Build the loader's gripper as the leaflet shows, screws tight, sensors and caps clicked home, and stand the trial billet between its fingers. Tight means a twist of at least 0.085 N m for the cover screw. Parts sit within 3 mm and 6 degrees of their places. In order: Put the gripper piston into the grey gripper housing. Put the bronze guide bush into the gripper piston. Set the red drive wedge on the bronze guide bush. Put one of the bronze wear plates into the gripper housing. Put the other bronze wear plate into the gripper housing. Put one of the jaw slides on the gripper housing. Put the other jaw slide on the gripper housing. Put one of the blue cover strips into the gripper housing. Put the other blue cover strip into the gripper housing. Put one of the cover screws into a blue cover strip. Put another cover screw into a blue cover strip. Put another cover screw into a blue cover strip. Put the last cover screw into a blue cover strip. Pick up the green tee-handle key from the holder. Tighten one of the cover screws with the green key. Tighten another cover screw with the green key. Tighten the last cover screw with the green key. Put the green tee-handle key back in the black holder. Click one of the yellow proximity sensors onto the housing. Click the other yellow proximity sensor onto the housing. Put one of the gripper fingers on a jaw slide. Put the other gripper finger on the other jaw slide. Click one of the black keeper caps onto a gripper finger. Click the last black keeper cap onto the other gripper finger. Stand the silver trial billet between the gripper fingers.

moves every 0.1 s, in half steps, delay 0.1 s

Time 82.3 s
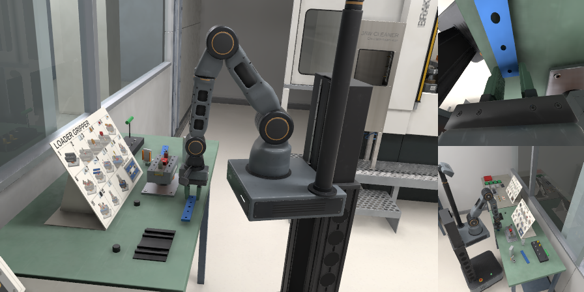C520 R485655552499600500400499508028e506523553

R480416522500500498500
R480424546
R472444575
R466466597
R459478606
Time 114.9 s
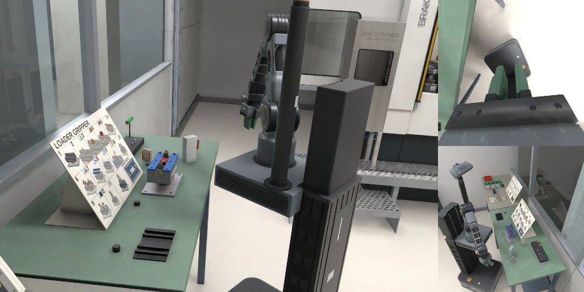C520 R542629676493599512587500550017e550516613

B543498438
B536499450
B527499464
B515500479
R500498498 B505500496
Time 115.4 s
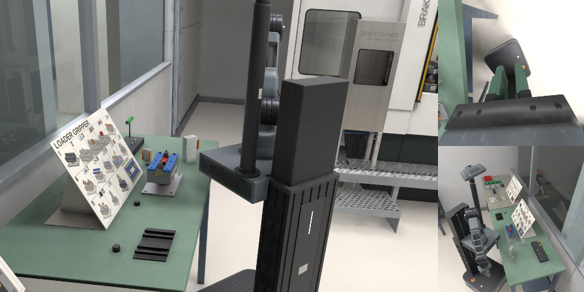C520 R548629691495599513594500534017e546516628

B501500513
B502500527
B504500540
R498500500 B506500551
B507501560
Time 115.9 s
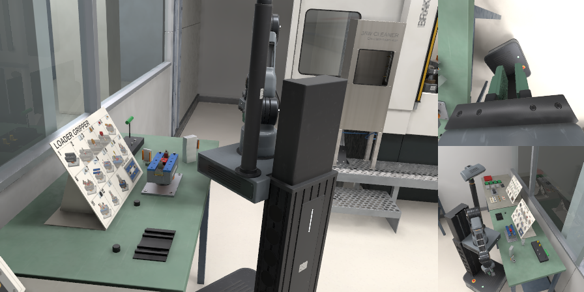C520 R535629691494599512590500544017e540516628

R498500500 B508501567
R498500500 B508501572
R498500500500498500500 B508501574
B508501574
B508501571
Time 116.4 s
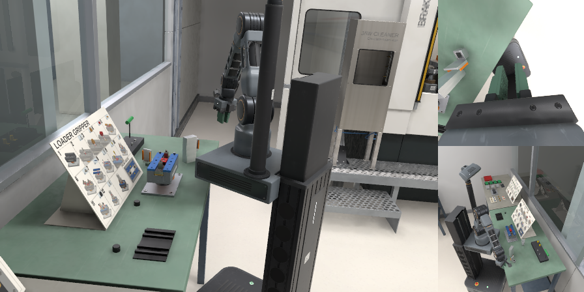C520 R504629686491599510574500568017e526516626

B508501565
B507501558
B505501548
R502500500 B504501536
B503500523
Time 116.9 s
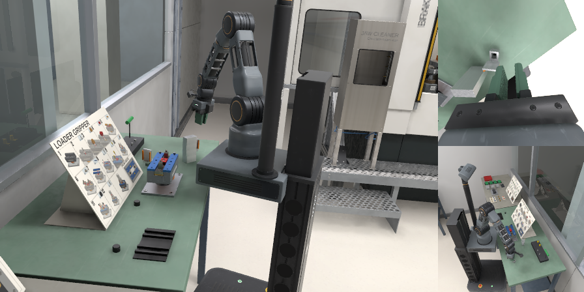C520 R482629676489599508558500581017e516516622

B501500510
R502500502500502500500
hold
hold
hold
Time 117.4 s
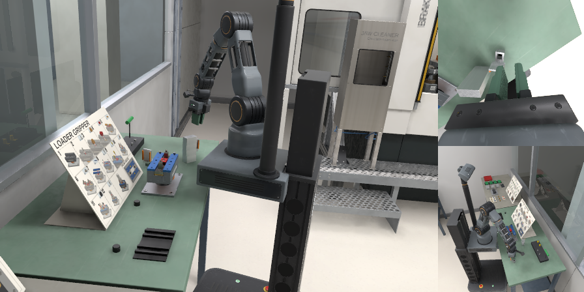C520 R481629675489599508558500582017e515516622

R490486497500498500513
R475474494500496498500
R445478489500490498500
R416490483500484496500
R396504479499478494500
